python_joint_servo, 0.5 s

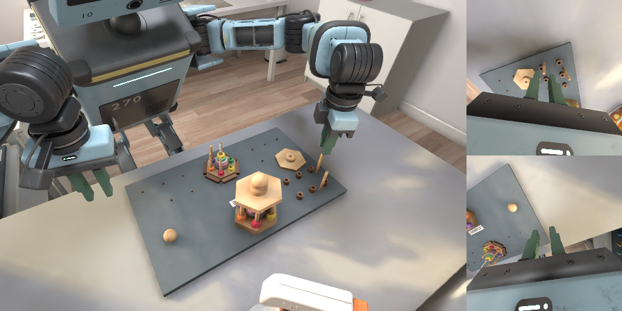R joints 149 47 -91 106 -70 101 -100, 487 -226 166, 0 0 -100, -34 -94 0, 21. L joints 137 33 -90 71 97 -99 88, 632 248 111, 0 0 -100, 77 -64 0, 18. Torso joints 270. Base. Camera 850 -209 531, -56 44 -71, 62 79 1
right.servo_j([2.600, 0.817, -1.588, 1.845, -1.219, 1.762, -1.738])
right.gripper.move(0.021)
left.servo_j([2.397, 0.584, -1.574, 1.237, 1.698, -1.730, 1.534])
left.gripper.move(0.018)
torso.move(0.270)
base.move(0.000, 0.000, 0.000)

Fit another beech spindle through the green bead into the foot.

right.servo_j([2.599, 0.817, -1.589, 1.846, -1.220, 1.761, -1.738])
left.servo_j([2.362, 0.599, -1.609, 1.269, 1.690, -1.667, 1.545])
